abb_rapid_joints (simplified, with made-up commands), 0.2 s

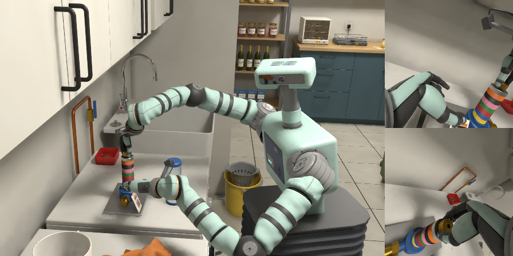R joints 120 31 -96 58 131 -129 161, 636 -122 198, 0 0 -100, 35 -94 -1, 21, tips 14 22 104, 20 55 105, 5 56 106. L joints 54 36 -29 102 58 -53 102, 614 21 148, 14 -90 -40, -99 -15 0, 41, tips 13 -3 104, 12 -76 105, 5 -37 62. Torso joints 196. Base. Camera 642 1286 832, -16 -92 -36, -99 16 2
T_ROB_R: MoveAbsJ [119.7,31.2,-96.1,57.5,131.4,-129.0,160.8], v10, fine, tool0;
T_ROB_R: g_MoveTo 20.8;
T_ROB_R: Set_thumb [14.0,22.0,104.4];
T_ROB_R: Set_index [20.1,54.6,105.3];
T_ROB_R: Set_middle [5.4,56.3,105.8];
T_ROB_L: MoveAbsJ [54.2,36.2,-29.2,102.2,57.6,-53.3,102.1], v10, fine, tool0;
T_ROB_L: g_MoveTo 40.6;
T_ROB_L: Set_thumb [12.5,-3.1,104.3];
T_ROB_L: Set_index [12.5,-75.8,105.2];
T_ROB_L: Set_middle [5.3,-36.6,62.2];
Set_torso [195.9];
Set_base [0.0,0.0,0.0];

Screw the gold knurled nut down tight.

T_ROB_R: MoveAbsJ [120.0,31.0,-96.7,57.5,132.6,-129.6,162.0], v20, fine, tool0;
T_ROB_R: g_MoveTo 7.3;
T_ROB_R: Set_thumb [15.0,22.0,104.4];
T_ROB_R: Set_index [20.1,55.6,105.3];
T_ROB_R: Set_middle [6.4,56.2,105.8];
T_ROB_L: MoveAbsJ [54.2,36.2,-29.2,102.3,57.6,-53.3,102.2], v10, fine, tool0;
T_ROB_L: g_MoveTo 40.2;
T_ROB_L: Set_thumb [12.5,-3.2,104.4];
T_ROB_L: Set_index [12.6,-75.5,104.9];
T_ROB_L: Set_middle [5.3,-36.1,62.0];
